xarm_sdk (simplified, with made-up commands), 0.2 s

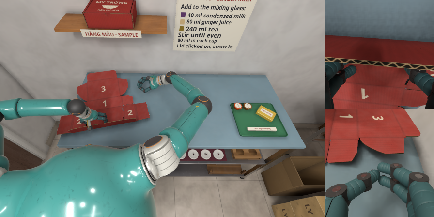R 637 -242 71, 38 78 -50, 89 -15 44, 0, tips 0 -8 143, 12 5 145, -12 5 145. L 445 41 38, 28 -8 -96, 3 100 -7, 75, tips 0 47 146, 12 -45 147, -12 -45 146. Base. Camera -121 -193 833, 57 -16 -80, -24 -97 2
right.set_servo_cartesian([636.9, -242.1, 71.3, 138.6, -48.4, 113.6])
right.set_gripper_position(0)
right.move_thumb(0.0, -8.2, 143.0)
right.move_index(11.5, 4.8, 144.8)
right.move_middle(-11.5, 4.7, 144.6)
left.set_servo_cartesian([445.3, 41.0, 37.8, -175.8, 16.5, 179.7])
left.set_gripper_position(506)
left.move_thumb(0.0, 46.9, 145.6)
left.move_index(11.5, -45.3, 146.5)
left.move_middle(-11.5, -45.1, 146.5)
base.move(0.0, 0.0, 0.0)

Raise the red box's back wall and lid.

right.set_servo_cartesian([636.8, -241.9, 71.0, 138.6, -48.3, 113.6])
right.set_gripper_position(31)
right.move_thumb(0.0, -11.4, 145.2)
right.move_index(11.5, 10.6, 146.5)
right.move_middle(-11.5, 10.5, 146.4)
left.set_servo_cartesian([442.5, 39.9, 28.1, -175.2, 20.7, 179.9])
left.set_gripper_position(507)
left.move_thumb(0.0, 46.1, 145.3)
left.move_index(11.5, -45.6, 146.5)
left.move_middle(-11.5, -45.1, 146.4)
base.move(-0.1, 0.2, 0.0)
